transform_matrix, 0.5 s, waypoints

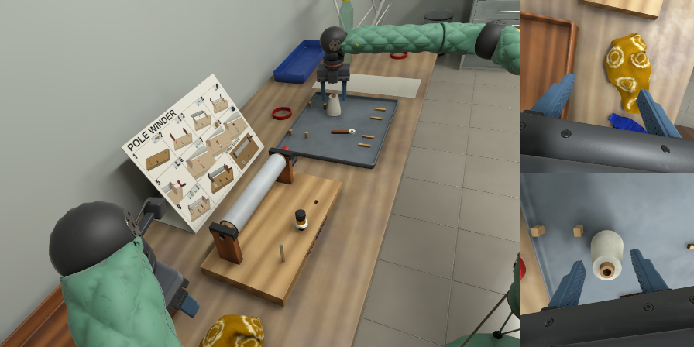R 872 -290 76, 0 0 -100, -86 -51 0, 60. L 545 622 258, 18 -22 -96, -96 -26 -12, 82. Base. Camera 183 702 732, 59 -50 -63, -72 -68 -13
right matrix: 0.509 -0.861 -0.001 0.872 -0.861 -0.509 -0.001 -0.290 0.000 0.002 -1.000 0.076; gripper: 0.060
left matrix: 0.224 -0.957 0.181 0.545 -0.940 -0.262 -0.220 0.622 0.258 -0.121 -0.958 0.258; gripper: 0.082
base: 0.000 0.000 0.000

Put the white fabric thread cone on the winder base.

right matrix: 0.509 -0.861 -0.001 0.872 -0.861 -0.509 0.000 -0.290 0.000 0.001 -1.000 0.066
left matrix: 0.224 -0.957 0.181 0.546 -0.940 -0.262 -0.220 0.622 0.258 -0.121 -0.959 0.258
